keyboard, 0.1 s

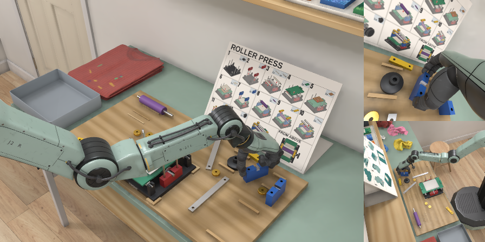R 185 901 896, 0 100 0, 90 0 43, 73, tips 19 10 149, 31 103 150, 8 103 150, -13 48 74. Base. Camera 965, -3 62 78, 100 4 0

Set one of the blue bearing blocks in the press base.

> a2 r8 x15
